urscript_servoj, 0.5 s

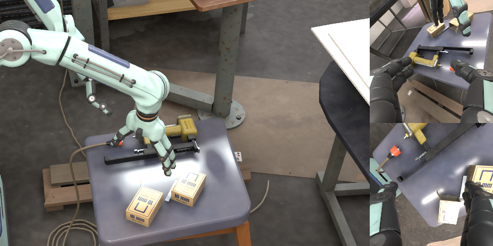R joints -17 61 -46 64 4 81 -3, 721 -271 579, -5 12 -99, 76 -64 -12, 152, tips 0 -92 177, 15 91 178, -15 91 178. L joints -15 46 -6 107 110 27 -98, 703 -59 624, 51 -64 -57, -86 -38 -34, 91, tips 0 58 177, 15 -56 178, -15 -56 178. Torso joints 188. Camera 450 -1473 1852, 23 70 -68, 96 -28 4
servoj([-0.2888, 1.0620, -0.8023, 1.1122, 0.0745, 1.4099, -0.0595]) # right
rq_move(0) # right
set_thumb([0.000, -0.092, 0.177]) # right
set_index([0.015, 0.091, 0.178]) # right
set_middle([-0.015, 0.091, 0.178]) # right
servoj([-0.2678, 0.8059, -0.1060, 1.8680, 1.9162, 0.4778, -1.7137]) # left
rq_move(103) # left
set_thumb([0.000, 0.058, 0.177]) # left
set_index([0.015, -0.056, 0.178]) # left
set_middle([-0.015, -0.056, 0.178]) # left
set_torso([0.188])

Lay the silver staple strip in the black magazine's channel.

servoj([-0.2378, 1.1315, -0.7912, 0.9437, -0.0366, 1.5935, -0.1341]) # right
set_thumb([0.000, -0.092, 0.176]) # right
servoj([-0.2739, 0.7790, -0.1131, 1.9060, 1.9237, 0.4859, -1.7274]) # left
set_thumb([0.000, 0.057, 0.177]) # left
set_middle([-0.015, -0.057, 0.178]) # left
